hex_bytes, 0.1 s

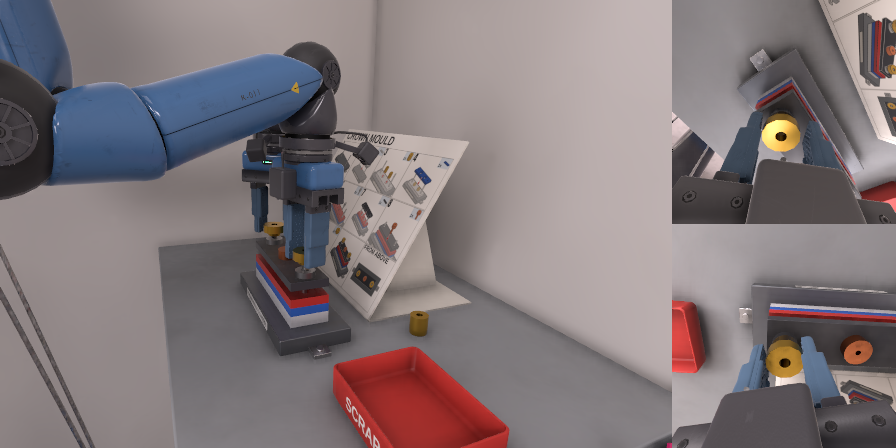R -36 180 527, -1 100 0, -62 -1 79, 35. L -96 183 671, 0 100 0, 94 0 -34, 43. Base. Camera 1159, 1 26 97, 100 -3 0

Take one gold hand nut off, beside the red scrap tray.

800800800800800800B978008008007FF8029D68AD800800800
